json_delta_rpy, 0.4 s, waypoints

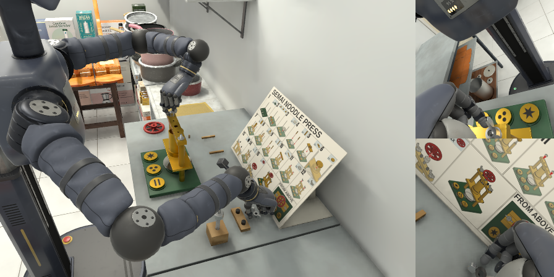R 600 -327 15, 0 0 -100, 99 15 0, 16, tips 15 25 124, 15 68 125, 7 43 74, -10 40 66, -21 39 60. L 425 32 213, 0 -1 -100, 92 38 -1, 5, tips 22 -35 124, 15 -66 125, 6 -45 64, -10 -42 57, -22 -41 52. Base. Camera 224 -850 726, 29 76 -57, 94 -34 4

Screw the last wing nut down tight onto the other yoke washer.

{"right": {"position": {"x": -0.4, "y": -0.3, "z": -1.5}, "rotation": {"roll": 0.1, "pitch": -0.1, "yaw": 0.0}, "thumb": {"thumb_x": -0.4, "thumb_y": -0.2, "thumb_z": -0.2}, "index": {"index_x": -0.2, "index_y": 1.6, "index_z": 0.2}, "middle": {"middle_x": -0.2, "middle_y": -0.3, "middle_z": 0.0}, "ring": {"ring_x": 0.4, "ring_y": 0.0, "ring_z": -0.1}, "little": {"little_x": 0.2, "little_y": -0.5, "little_z": 0.1}}, "left": {"position": {"x": -2.7, "y": 1.1, "z": -0.9}, "rotation": {"roll": 1.0, "pitch": -0.1, "yaw": -31.7}, "grip": 0.02, "thumb": {"thumb_x": -5.9, "thumb_y": -1.7, "thumb_z": 0.1}, "index": {"index_x": 1.0, "index_y": 1.0, "index_z": 0.0}, "middle": {"middle_x": 0.0, "middle_y": 1.2, "middle_z": 4.7}, "ring": {"ring_x": 0.1, "ring_y": 1.5, "ring_z": 4.5}, "little": {"little_x": 1.2, "little_y": 1.3, "little_z": 3.3}}}
